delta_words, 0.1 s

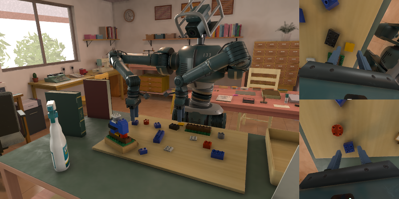R -95 417 1022, 0 100 0, -27 0 -96, 50. L 163 417 997, 1 100 1, 41 -1 91, 50. Base. Camera 474, -1 29 96, 100 3 0

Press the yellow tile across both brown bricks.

L down 1 tipaway 0
